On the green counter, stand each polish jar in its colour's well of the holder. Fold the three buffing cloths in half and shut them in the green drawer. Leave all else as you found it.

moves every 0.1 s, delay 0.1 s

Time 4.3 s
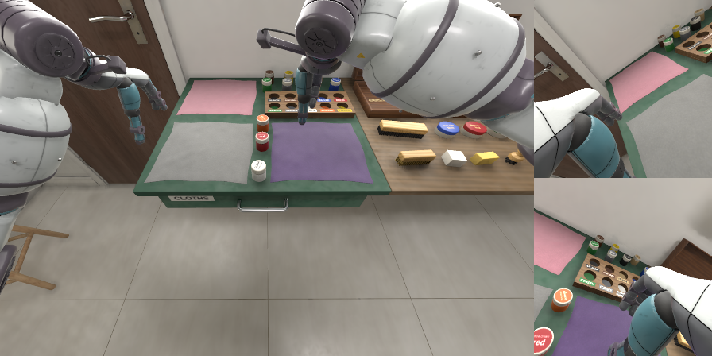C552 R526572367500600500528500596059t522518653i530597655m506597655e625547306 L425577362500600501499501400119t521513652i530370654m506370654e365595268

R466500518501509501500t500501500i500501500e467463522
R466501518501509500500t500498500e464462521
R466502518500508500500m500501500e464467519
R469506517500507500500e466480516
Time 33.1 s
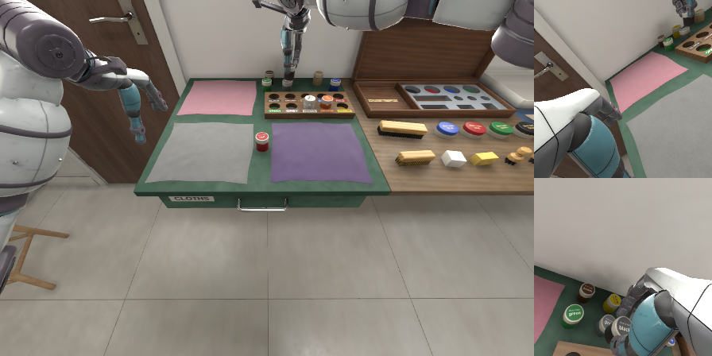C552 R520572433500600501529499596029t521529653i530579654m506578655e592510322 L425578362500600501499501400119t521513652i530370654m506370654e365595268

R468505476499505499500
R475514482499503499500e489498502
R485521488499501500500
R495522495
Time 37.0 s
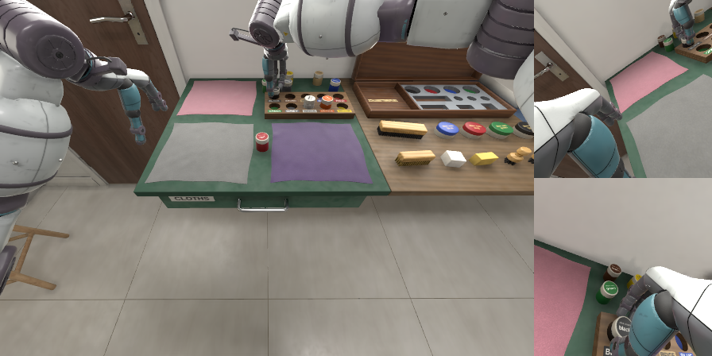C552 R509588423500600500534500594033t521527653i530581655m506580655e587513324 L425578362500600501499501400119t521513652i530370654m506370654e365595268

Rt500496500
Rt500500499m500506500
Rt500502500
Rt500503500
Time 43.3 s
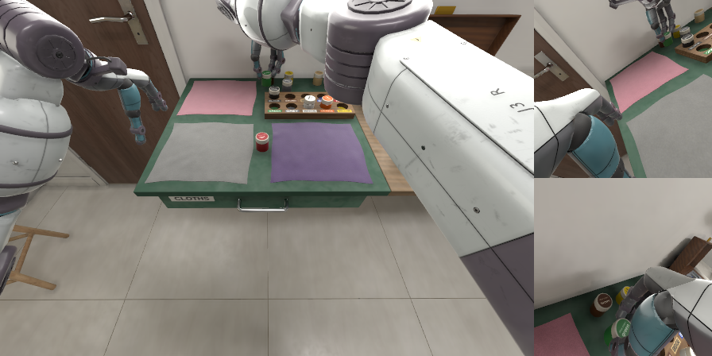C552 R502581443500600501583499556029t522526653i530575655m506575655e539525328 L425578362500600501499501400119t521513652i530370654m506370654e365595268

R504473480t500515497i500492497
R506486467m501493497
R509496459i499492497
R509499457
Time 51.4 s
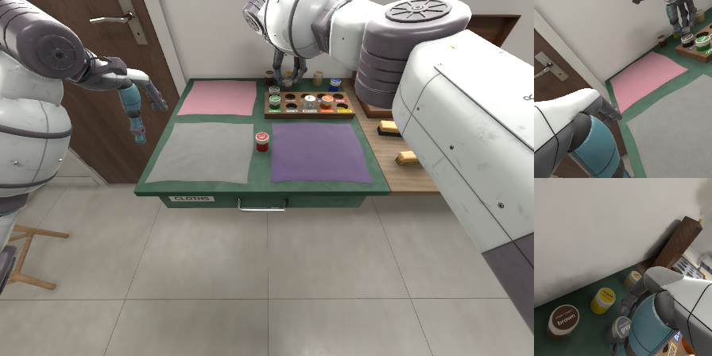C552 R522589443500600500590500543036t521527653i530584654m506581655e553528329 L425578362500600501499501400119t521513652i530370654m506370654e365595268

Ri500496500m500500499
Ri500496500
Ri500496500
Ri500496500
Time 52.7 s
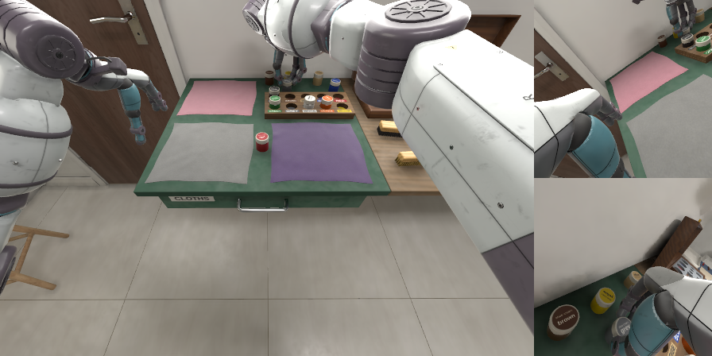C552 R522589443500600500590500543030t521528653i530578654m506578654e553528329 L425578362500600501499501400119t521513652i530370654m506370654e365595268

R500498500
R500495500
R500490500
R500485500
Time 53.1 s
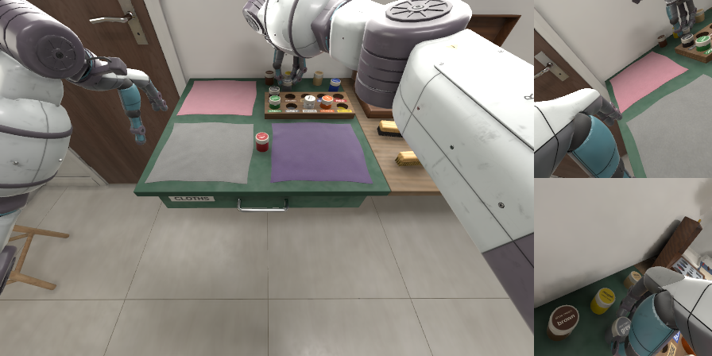C552 R522589443500600500590500543030t521529653i530578654m505579654e553527329 L425578362500600501499501400119t521513652i530370654m506370654e365595268

R500479500500499500500
R500476499500496500500t501512498i499493498m501496499
R500475495500492500500t501513498i499492498
R501478487500489500500t501515497i500491497m500495498
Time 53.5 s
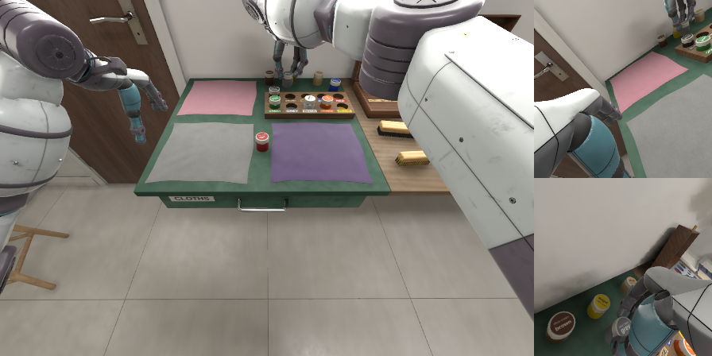C552 R522581443500600500590500544030t521529653i530578654m506579654e554523329 L425578362500600501499501400119t521513652i530370654m506370654e365595268

R501485479500487501500m500495498
R502492473500485501500t501514497
R501498471499484501500
R501500470499483500500
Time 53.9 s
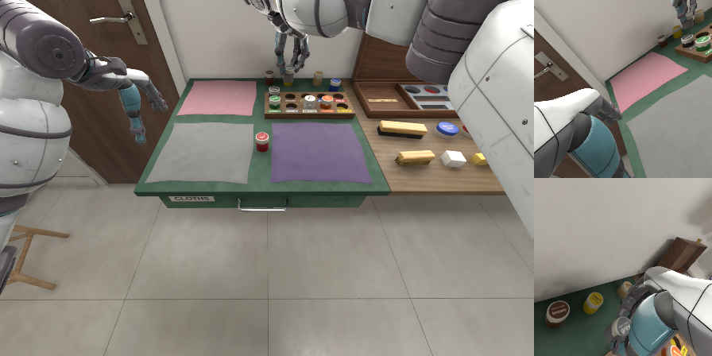C552 R522575436500600501581499559029t521529653i530578654m506579654e572517327 L425578362500600501499501400119t521513652i530370654m506370654e365595268

R501500470499483501500
R501500469499483501500
R502500469499483501500
R501500469499484501500
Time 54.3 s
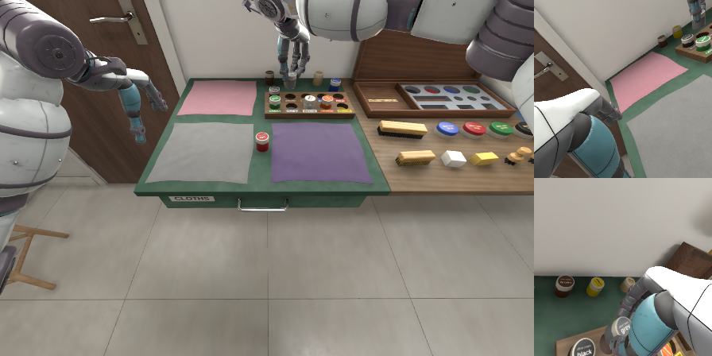C552 R523575424500600501565499576029t521529653i530578654m506579654e590514323 L425578362500600501499501400119t521513652i530370654m506370654e365595268

R501502471499487501500
R501505473499489500500
R501510478499492500500
R501514485
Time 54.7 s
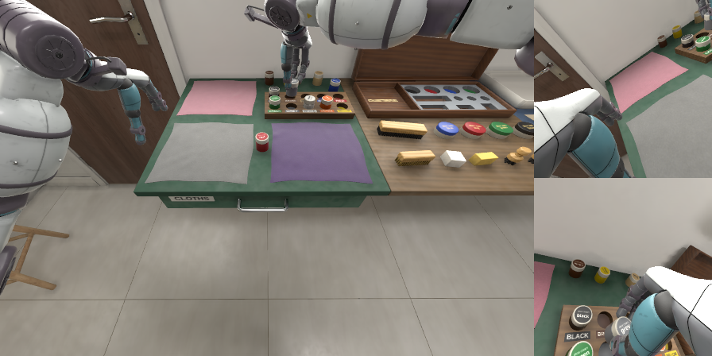C552 R523576412500600501549499587029t521529653i530578654m506579654e603514318 L425578362500600501499501400119t521513652i530370654m506370654e365595268

R500515492
R500512498
R499508500
hold
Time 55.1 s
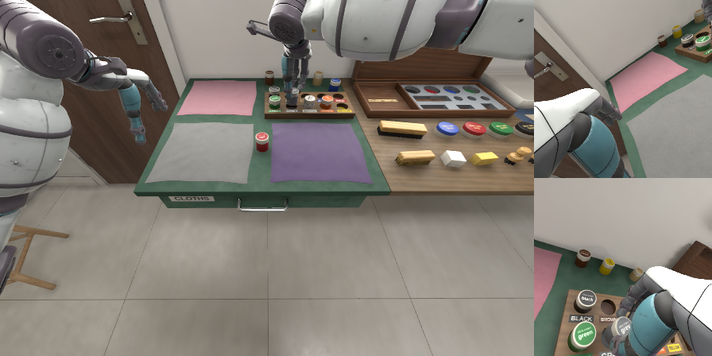C552 R524581408500600500546499589029t521529653i530578654m506579654e607516317 L425578362500600501499501400119t521513652i530370654m506370654e365595268

hold
hold
hold
R501501499
R501502499
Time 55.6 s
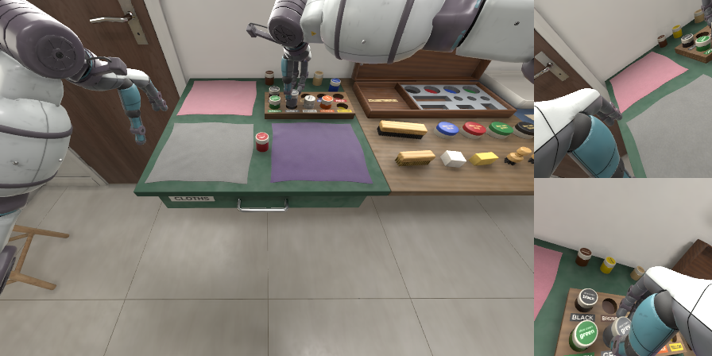C552 R523582408500600500546500589029t521529653i530578654m506579654e606517317 L425578362500600501499501400119t521513652i530370654m506370654e365595268

R501504499
R500504500
R500505500
R500505500
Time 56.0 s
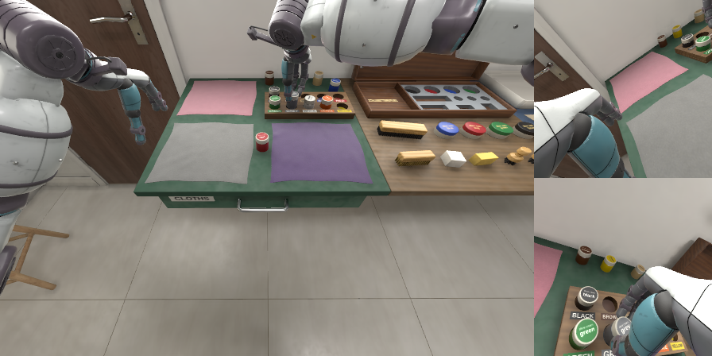C552 R524583407500600500546500589029t521529653i530578654m506579654e607517317 L425578362500600501499501400119t521513652i530370654m506370654e365595268

R500506500
R500505500
R500505500
R500505500
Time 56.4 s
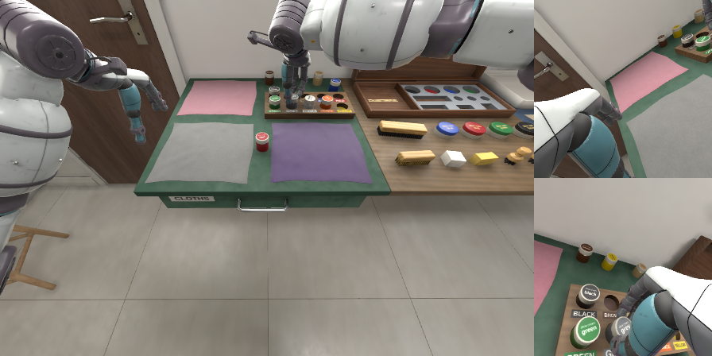C552 R524586408500600500546500589029t521529653i530578654m506579654e607518317 L425578362500600501499501400119t521513652i530370654m506370654e365595268

R500506499
R500506499t502514497m500494498
hold
hold
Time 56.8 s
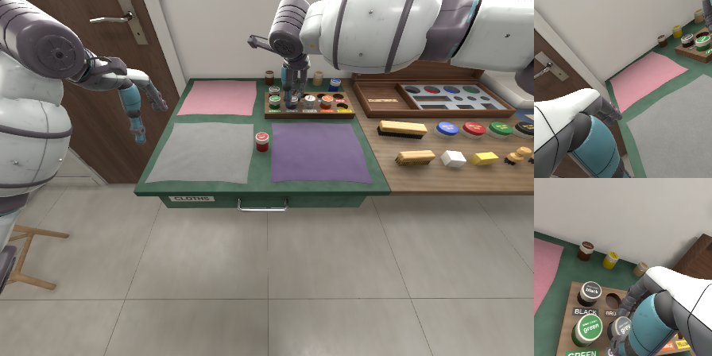C552 R524588407500600500546500589029t522529653i530578654m506578654e607519317 L425578362500600501499501400119t521513652i530370654m506370654e365595268

Rt501511498i499493498m500496498
Rt500504500i500498500m500499500
Rt500499500i500501500m500501500
hold
Rt500499500i500501500m500501500
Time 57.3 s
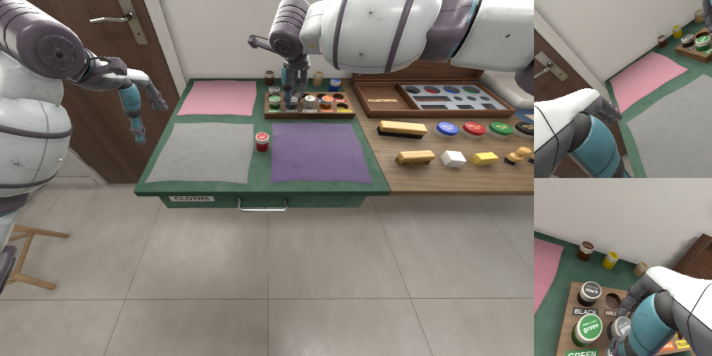C552 R524588407500600500546500589031t522528653i530579655m505579654e607519317 L425578362500600501499501400119t521513652i530370654m506370654e365595268

Ri500501500m500501500
Rt500497500i500503500m500503500
Rt500495500i500509500m500509500
Ri500509500m500509500
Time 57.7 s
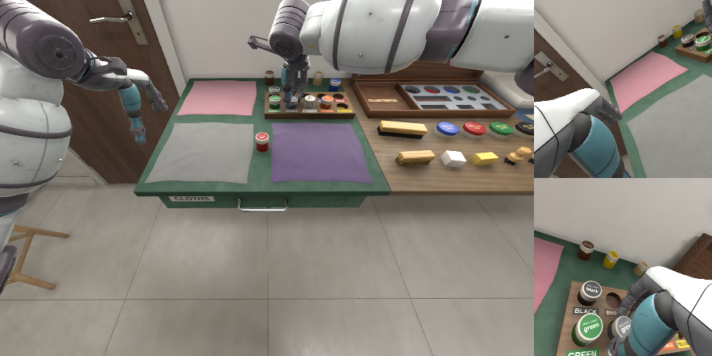C552 R524588407500600500546500589035t522526653i530581654m505581654e607520317 L425578362500600501499501400119t521513652i530370654m506370654e365595268

Rt500499500
Rt500502500
Rt500503500
Rt500503500
hold
Ri499500500
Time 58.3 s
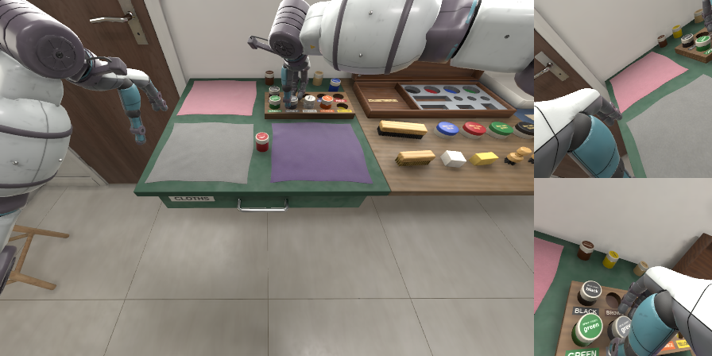C552 R524588407500600500546500589043t522526653i530590654m505589654e607520317 L425578362500600501499501400119t521513652i530370654m506370654e365595268

hold
R500499500
R500496500
R500492500
R500488500
R500485501t499497500i500503500m500503500
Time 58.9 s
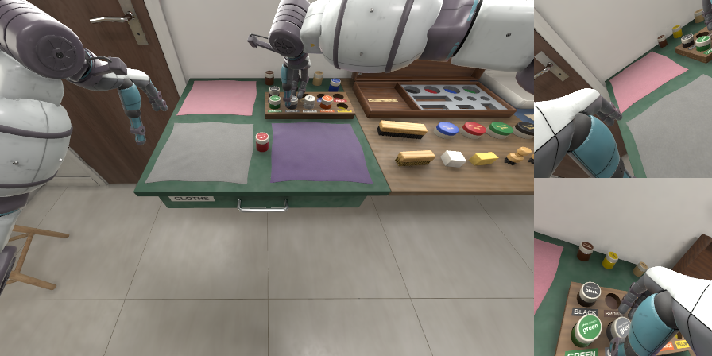C552 R524587407500600500546500589043t522526653i529590654m505589654e607519317 L425578362500600501499501400119t521513652i530370654m506370654e365595268

R500482501
R500481504
R500481510501501501500t500499500
R501486517501504502500
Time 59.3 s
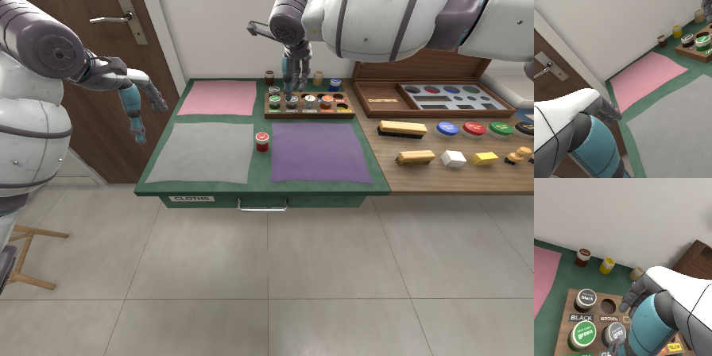C552 R524580408500600500546500589048t521524653i530592654m505592654e607516317 L425578362500600501499501400119t521513652i530370654m506370654e365595268

R501492524503508503500
R501498527504511503500
R501500528505512504500
R502500527506514505500
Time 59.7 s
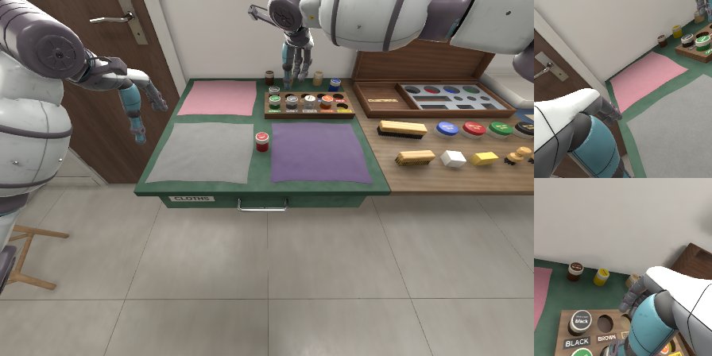C552 R524576417497600504554499584049t521524653i530593654m505592654e602516319 L425578362500600501499501400119t521513652i530370654m506370654e365595268

R502499527506515505500
R501499527507516505500
R501500528507516505500
R501501528507516505500
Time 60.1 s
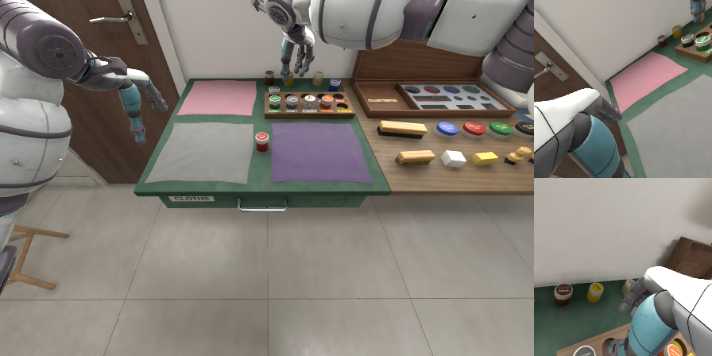C552 R524575428491599512570498572049t521524653i530593654m505592654e595518322 L425578362500600501499501400119t521513652i530370654m506370654e365595268

R501500528506516505500
R501500527506515505500
R500500527506514505500
R500500528506513504500
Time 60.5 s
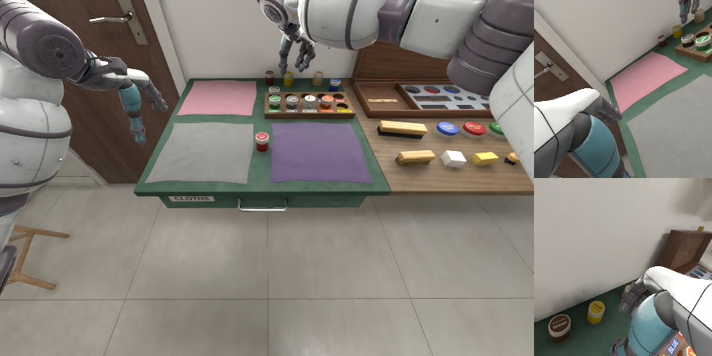C552 R525575439487597522584499554049t521524653i530593654m505592654e585521325 L425578362500600501499501400119t521513652i530370654m506370654e365595268

R500499528505511503500
R501501528504508502500
R501505527503505501500
R501511523
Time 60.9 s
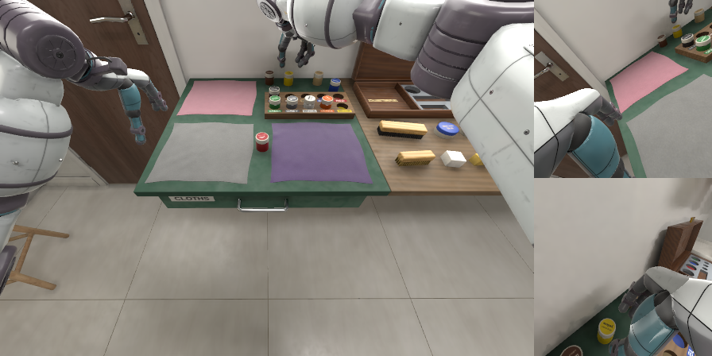C552 R525575451486595530591501541049t521524653i530593654m505592654e573523328 L425578362500600501499501400119t521513652i530370654m506370654e365595268

R500518517
R500522510
R500522504
R500518501
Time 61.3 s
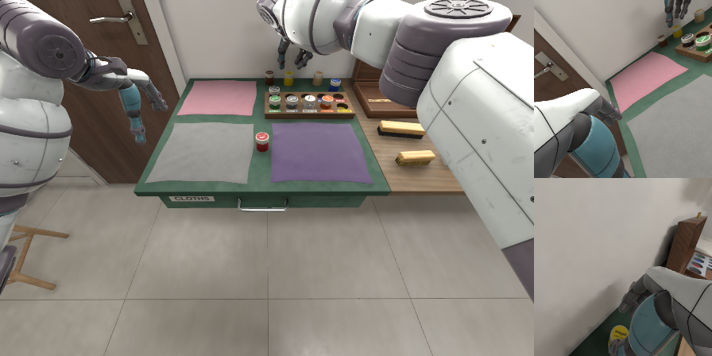C552 R525582458486594531592501539049t521524653i530593654m505592654e563528329 L425578362500600501499501400119t521513652i530370654m506370654e365595268

R500516499
R500513499
R499510500
R500506500
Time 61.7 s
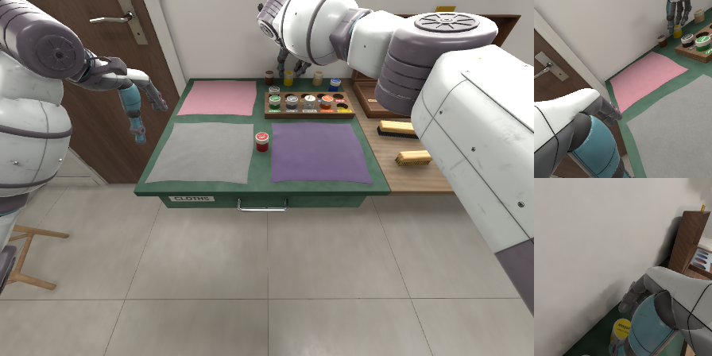C552 R525588458486594531592500539049t521524653i530593654m505592654e563531329 L425578362500600501499501400119t521513652i530370654m506370654e365595268

R500503500
hold
hold
Rt500504500i500497500m501497500
Rt500506500i500495500m501495500
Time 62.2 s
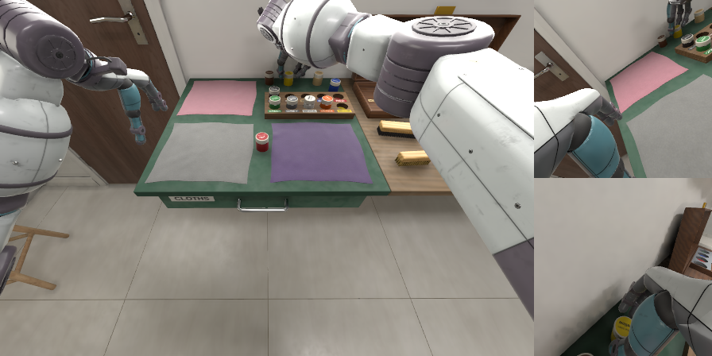C552 R525590458486594531592500539049t521524653i530593654m505592654e563532329 L425578362500600501499501400119t521513652i530370654m506370654e365595268

Rm500495500
Rt500505500i500495500m500495500
Rt500499500i500495500m500495500
Ri500495500m500495500
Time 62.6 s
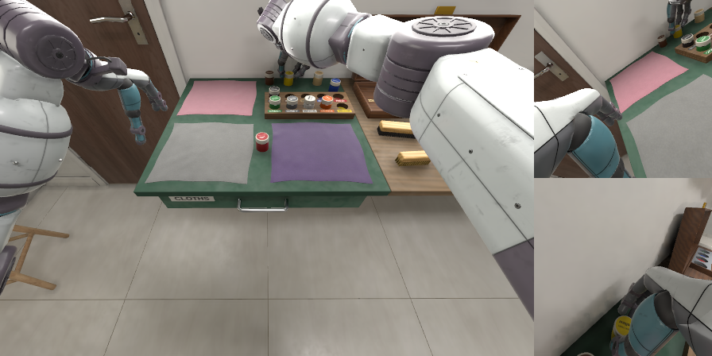C552 R525590458486594531592500539038t522529653i529587654m506587654e563532329 L425578362500600501499501400119t521513652i530370654m506370654e365595268

Ri500495500m500495500
Ri500495500m500495500
Ri500495500m500495500
Ri500495500m500501500
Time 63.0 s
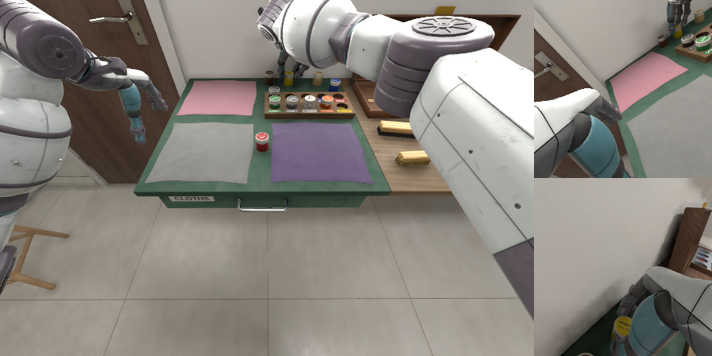C552 R525590458486594531592500539034t521527653i529581655m506582655e563532329 L425578362500600501499501400119t521513652i530370654m506370654e365595268

Ri500495500
Rt500504500i500499500m500499500
Rt500509499i500497499m500496499
Rt501513498i500495498m500494499
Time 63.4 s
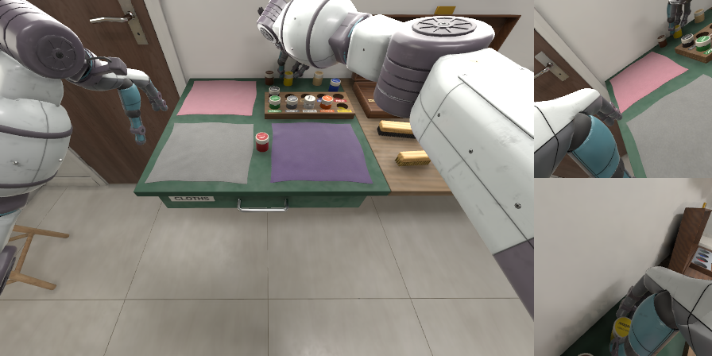C552 R525590458486594531592500539033t521526654i530578655m506582655e563532329 L425578362500600501499501400119t521513652i530370654m506370654e365595268

Rt501510498m500496499
Rt501511498i500494498
hold
Ri500493498m500496499
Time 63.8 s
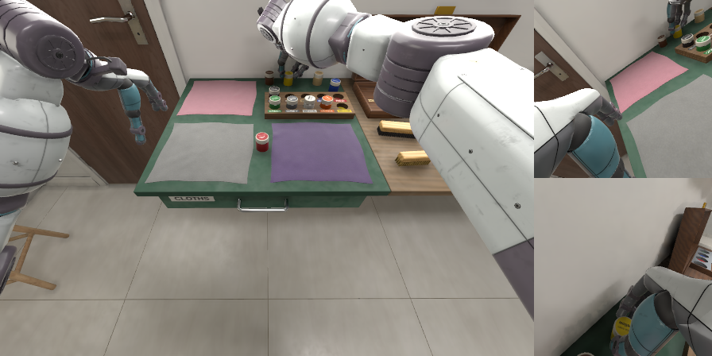C552 R525590458486594531592500539030t521529653i530578654m506580655e563532329 L425578362500600501499501400119t521513652i530370654m506370654e365595268

Rt501511498
R500499500
R500495500t501512497
R500490500m500495498
R500482500i500492498
R500476500t501512498
